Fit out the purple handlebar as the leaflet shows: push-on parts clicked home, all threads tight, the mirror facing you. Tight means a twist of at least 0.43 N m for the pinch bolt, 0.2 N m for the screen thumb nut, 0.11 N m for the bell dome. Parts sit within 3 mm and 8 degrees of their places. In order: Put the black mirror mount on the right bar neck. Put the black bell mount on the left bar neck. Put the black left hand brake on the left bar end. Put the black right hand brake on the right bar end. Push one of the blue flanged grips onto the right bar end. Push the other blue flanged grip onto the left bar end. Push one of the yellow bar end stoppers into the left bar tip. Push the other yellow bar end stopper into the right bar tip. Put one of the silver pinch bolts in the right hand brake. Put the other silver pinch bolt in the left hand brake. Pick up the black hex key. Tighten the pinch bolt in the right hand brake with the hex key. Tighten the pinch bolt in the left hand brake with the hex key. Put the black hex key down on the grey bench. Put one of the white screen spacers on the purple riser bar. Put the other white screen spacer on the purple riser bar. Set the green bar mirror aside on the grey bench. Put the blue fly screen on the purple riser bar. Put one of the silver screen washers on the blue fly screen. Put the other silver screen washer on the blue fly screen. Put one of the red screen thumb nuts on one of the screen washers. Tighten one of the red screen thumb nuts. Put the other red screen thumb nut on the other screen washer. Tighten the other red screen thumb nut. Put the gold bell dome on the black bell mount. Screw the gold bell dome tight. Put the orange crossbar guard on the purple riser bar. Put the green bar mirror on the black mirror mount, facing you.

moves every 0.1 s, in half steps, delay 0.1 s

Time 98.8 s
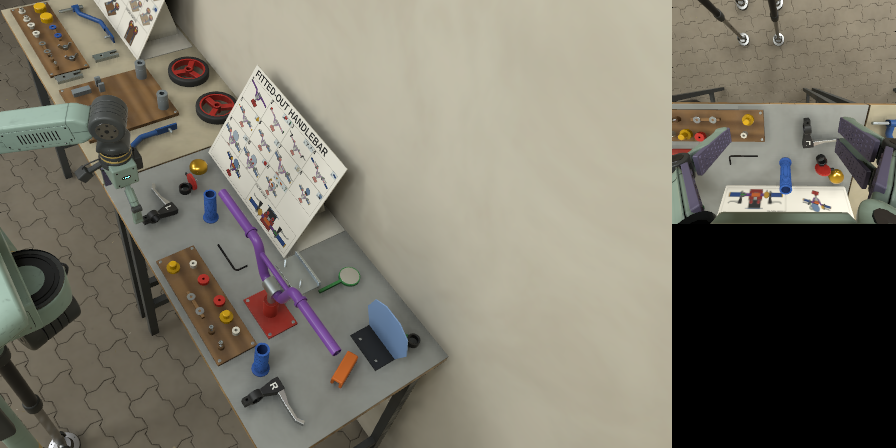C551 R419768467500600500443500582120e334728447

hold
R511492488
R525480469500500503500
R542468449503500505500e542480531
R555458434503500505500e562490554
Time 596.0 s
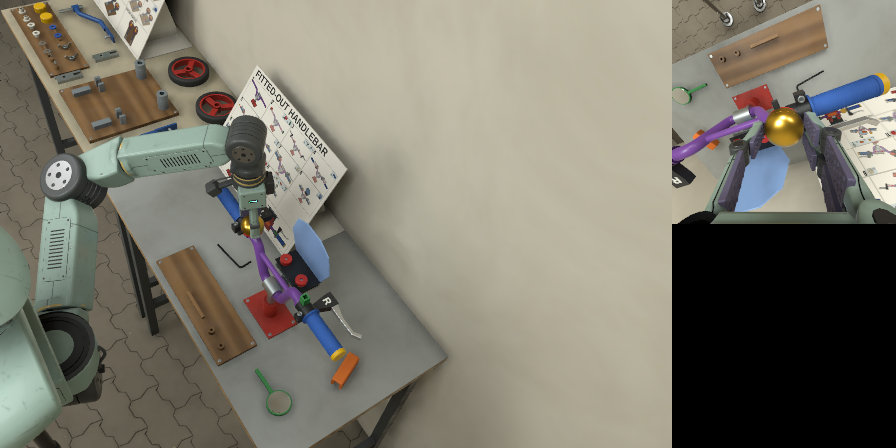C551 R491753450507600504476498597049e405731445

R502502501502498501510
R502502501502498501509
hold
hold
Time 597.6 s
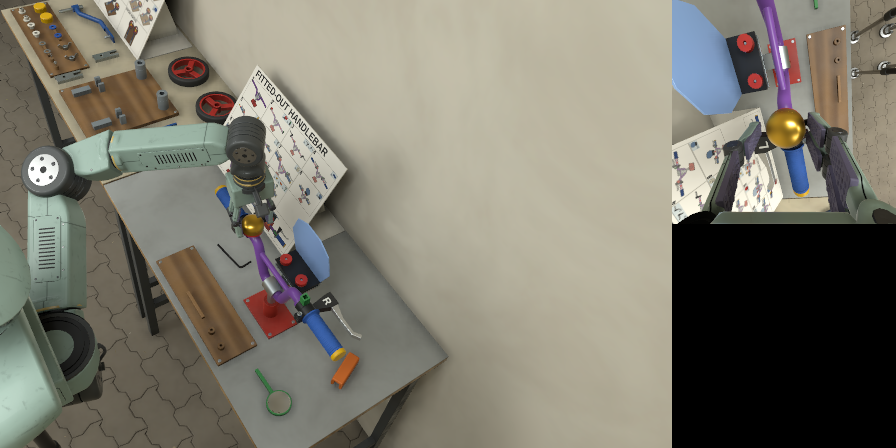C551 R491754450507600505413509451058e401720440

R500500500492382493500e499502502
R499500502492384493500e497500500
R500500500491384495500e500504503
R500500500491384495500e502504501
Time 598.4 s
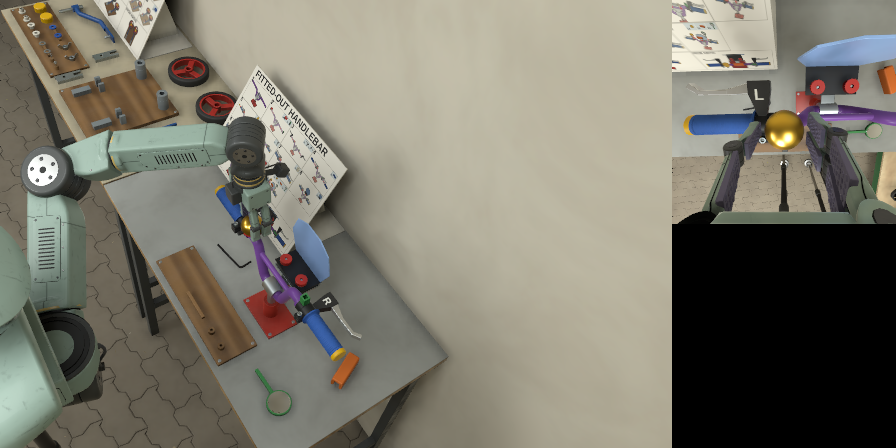C551 R491753450507600506563500422058e401719439

R500500500491382495500e501498498
R500500500491382495500e502502501
R500500500492390493500e497496497
R500500500495432496500
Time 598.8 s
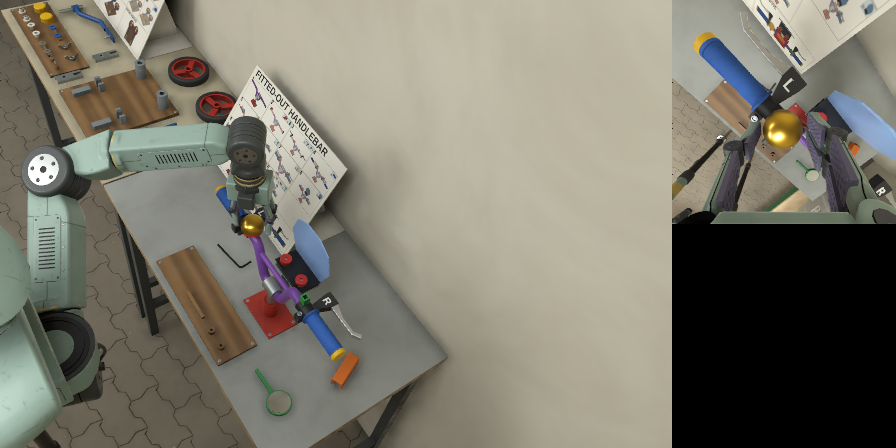C551 R491753450507600505600494498058e401719439

R500500500498474499500
hold
hold
R500500500500500500460
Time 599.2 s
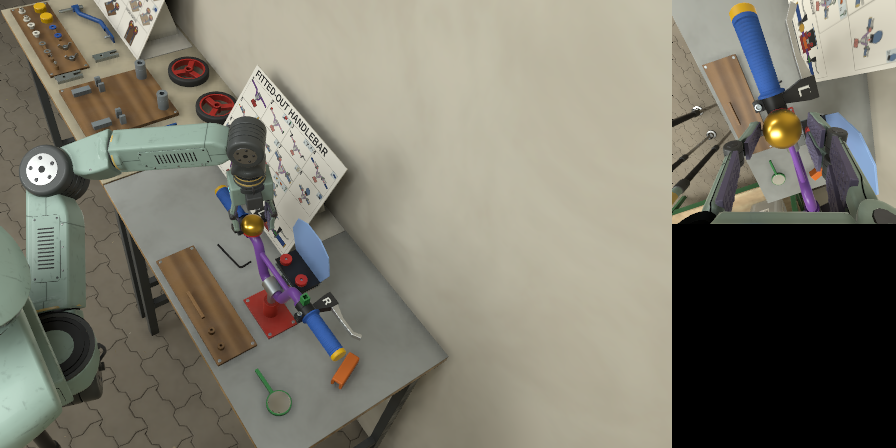C551 R491753450507600506596492528058e401718439

R500500500500500500460
R500500500500500500460
R500500500500500500460
R504500501500500500460
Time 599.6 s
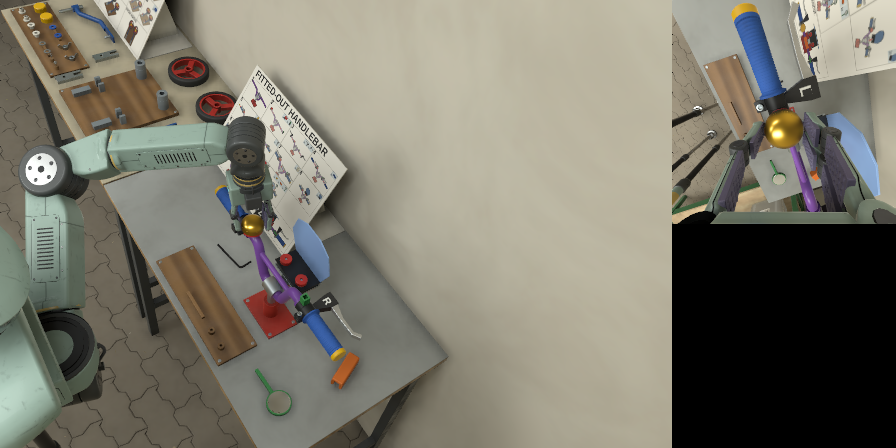C551 R491753450506600505596492529049e400718439

R503500500498500499490
R503500500501508498490
R504500501504548501490
R504500501507592504500
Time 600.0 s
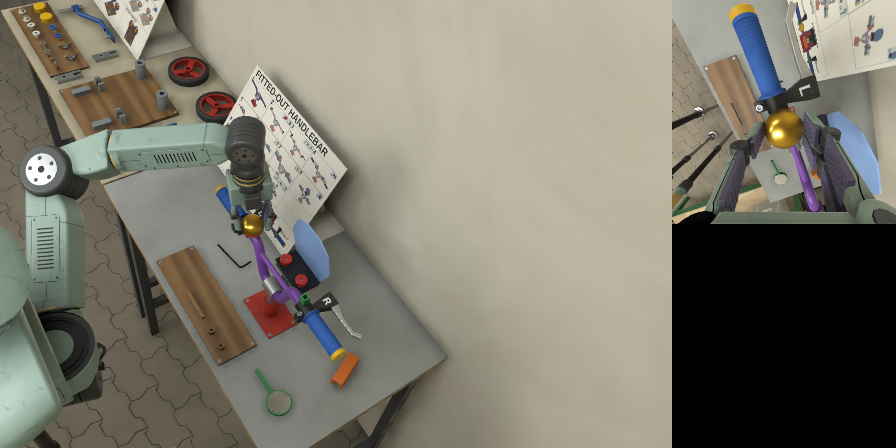C551 R491753450506600506597492523048e400718439

R504500501507614504500
R503500500508618507500
R503500500509620508500
R503502500510620506500e508512507
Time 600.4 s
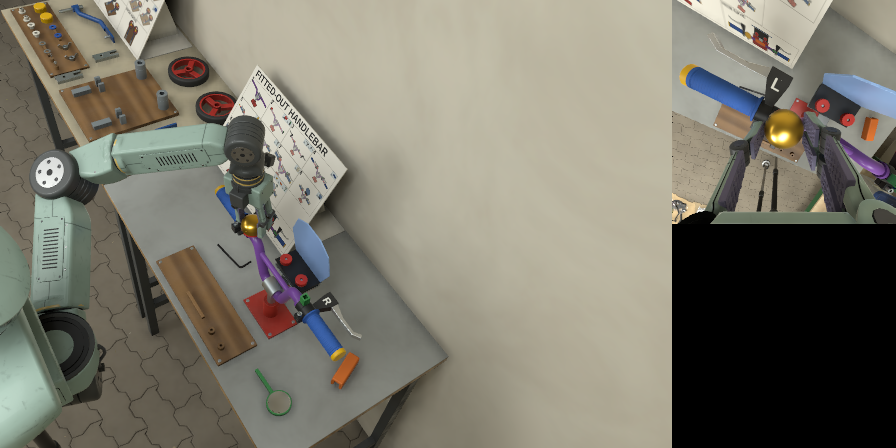C551 R491753450508600505589495455048e402725443

R503500500510620506500e503504503
R502500501510620506500e501494498
R502500501510618506500
R502500501512618505500e501496498
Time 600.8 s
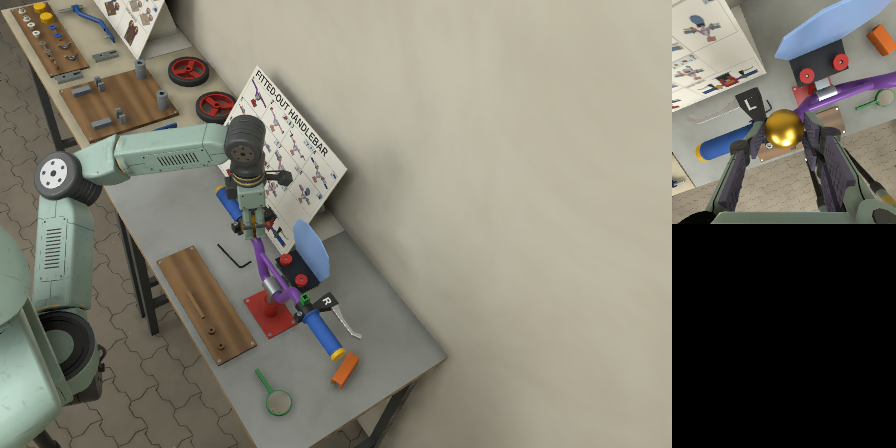C551 R491754450508600503512502401048e403728444

R502500501512618505500e498498499
R502500501513614503500e495492496
R502500501513618503500e498498499
R502500501513616503500e495494496
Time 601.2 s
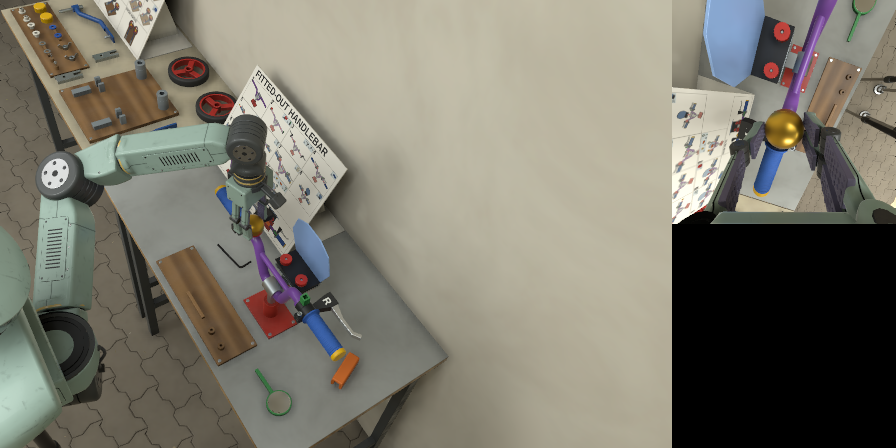C551 R491754450507600503440506420048e404728444

R502500501511618502500e497502500
R502500504509618502500e494496498
R502500504509620502500e499502502
R502500504510616504500e497500500
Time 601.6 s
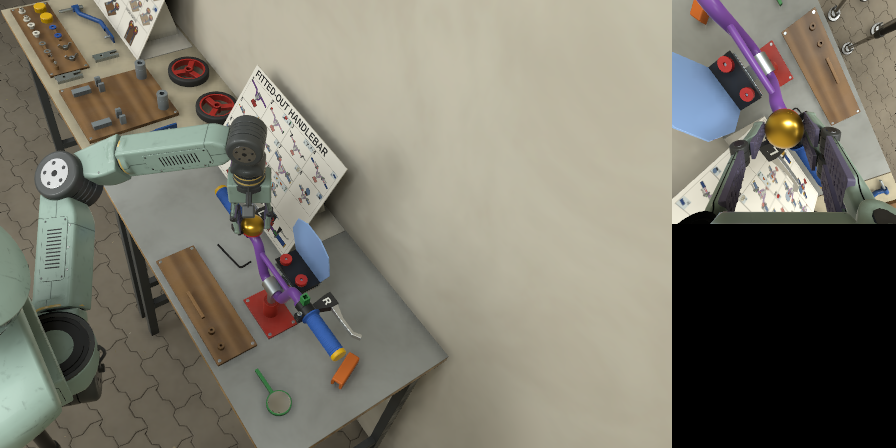C551 R491754449507600503400507505048e404727444

R503500503512616505500e503500500
R503500503512616505500e504504501
R502500501509620505500e502502501
R502500501507614504500
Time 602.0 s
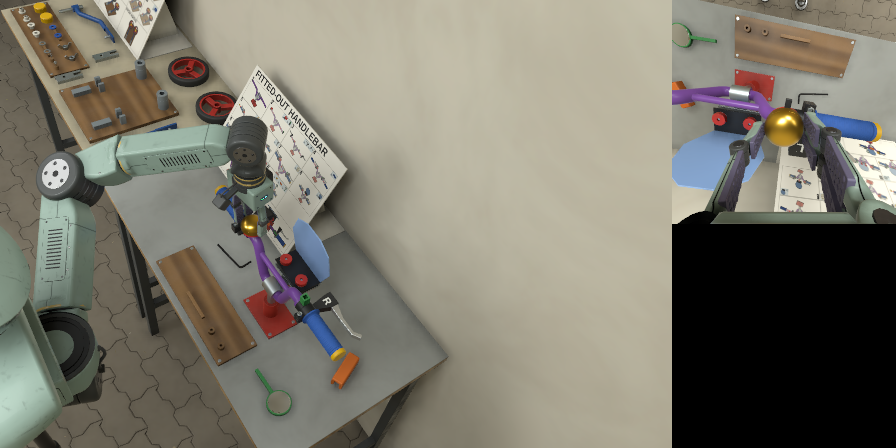C551 R491753450506600505437500578049e404728444

R500502500506576502500
R502502501503530500500
R502502501
hold
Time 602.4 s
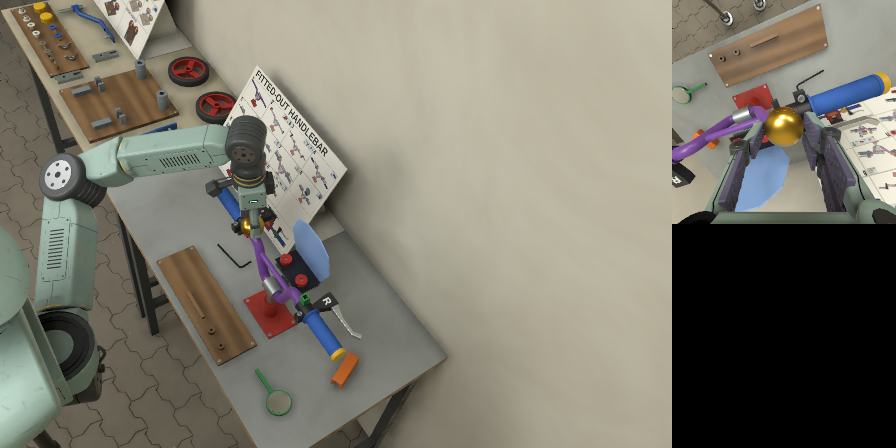C551 R491753450507600504475498597048e405730445

R502502501502502501510
hold
hold
hold
